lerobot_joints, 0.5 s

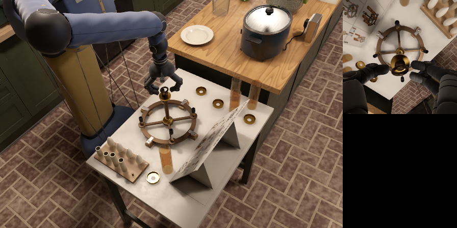R joints 111 36 -123 122 -64 3 -36, 634 -173 247, 1 0 -100, -88 -48 -1, 47, tips 0 -36 159, 15 34 160, -15 34 161. Torso joints 836. Base. Camera 1180 -1000 1255, -34 54 -77, 88 46 -7
{"j1.pos": 110.9, "j2.pos": 36.1, "j3.pos": -122.9, "j4.pos": 122.4, "j5.pos": -64.4, "j6.pos": 2.8, "j7.pos": -36.2, "grip.pos": 31, "thumb_x.pos": 0.0, "thumb_y.pos": -35.9, "thumb_z.pos": 159.0, "index_x.pos": 15.2, "index_y.pos": 34.0, "index_z.pos": 160.1, "middle_x.pos": -15.2, "middle_y.pos": 34.1, "middle_z.pos": 160.5, "t1.pos": 835.7, "forward.pos": 0.0, "left.pos": 0.0, "turn_left.pos": 0.0}

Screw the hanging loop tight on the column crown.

{"j1.pos": 114.1, "j2.pos": 35.1, "j3.pos": -126.2, "j4.pos": 122.8, "j5.pos": -61.3, "j6.pos": 4.4, "j7.pos": -91.2, "grip.pos": 31, "thumb_x.pos": 0.0, "thumb_y.pos": -36.2, "thumb_z.pos": 158.8, "index_x.pos": 15.2, "index_y.pos": 34.0, "index_z.pos": 160.0, "middle_x.pos": -15.2, "middle_y.pos": 35.1, "middle_z.pos": 159.8, "t1.pos": 837.2, "forward.pos": -0.2, "left.pos": 0.2, "turn_left.pos": 0.0}
